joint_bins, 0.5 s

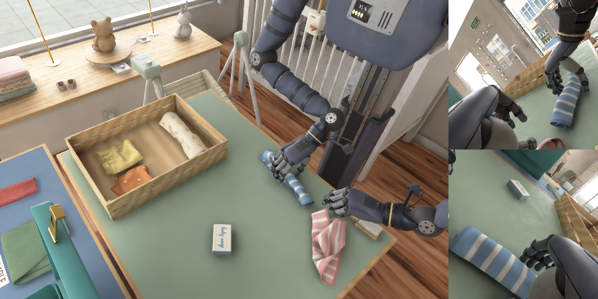R joints 14 16 -93 97 -30 -93 106, 279 -4 820, 14 -3 -99, 97 -21 14, 55, tips 15 12 124, 21 82 125, 4 82 125, -12 83 122, -28 85 109. L joints 10 62 -69 97 2 29 28, 318 170 882, 22 -52 -83, -31 77 -56, 14, tips 15 -26 124, 15 -68 125, 6 -43 74, -10 -40 66, -21 -39 59. Torso joints 877. Base. Camera 872 328 1604, -46 -51 -72, -76 65 3

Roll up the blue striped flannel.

128 128 129 128 129 129 128 117 128 133 128 128 123 128 128 123 128 128 123 128 128 123 128 128 128 128 128 128 128 128 38 128 128 128 128 128 128 128 128 128 128 128 128 128 128 128 128 128 128 128
